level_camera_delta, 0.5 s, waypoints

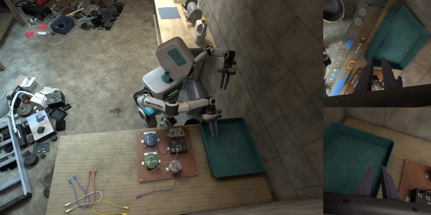R 462 1174 492, 26 70 -66, -94 2 -35, 20. L 567 1090 864, 0 82 -58, 70 -41 -59, 20. Base. Camera 1411, 5 86 52, 100 -6 0

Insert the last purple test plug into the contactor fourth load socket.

R421496442514554461506 L500500500500500500500
